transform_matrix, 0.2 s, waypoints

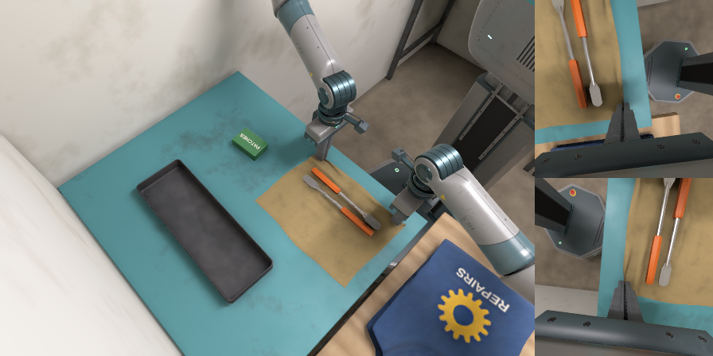R 469 -154 14, 0 0 -100, 98 21 0, 3. L 408 110 14, 0 0 -100, -98 -21 0, 3. Base. Camera 908 284 899, -26 -44 -86, -87 50 1
right matrix: -0.213 0.977 0.002 0.469 0.977 0.213 0.004 -0.154 0.004 0.003 -1.000 0.014; gripper: 0.003
left matrix: 0.214 -0.977 -0.003 0.408 -0.977 -0.214 0.002 0.110 -0.003 0.002 -1.000 0.014; gripper: 0.003
base: 0.000 0.000 0.000

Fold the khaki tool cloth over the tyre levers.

right matrix: -0.214 0.977 0.004 0.498 0.977 0.214 0.003 -0.147 0.002 0.005 -1.000 0.044; gripper: 0.005
left matrix: 0.216 -0.976 0.000 0.439 -0.976 -0.216 0.001 0.118 -0.001 0.000 -1.000 0.044; gripper: 0.005
